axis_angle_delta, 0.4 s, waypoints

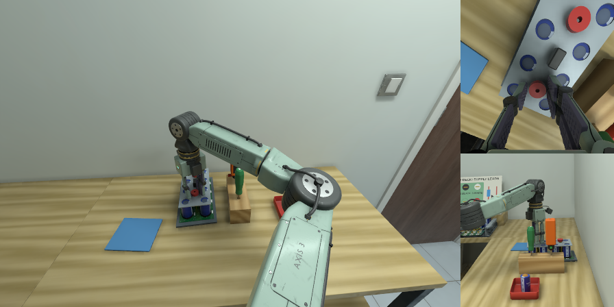R 749 -35 99, 0 0 -100, 35 -94 0, 34. Base. Camera 243 -24 552, 82 -23 -52, -27 -96 0

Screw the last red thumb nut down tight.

rotation: 0.00 0.00 1.00 7.5; gripper: 1.7
base: 0.0 0.0 0.0
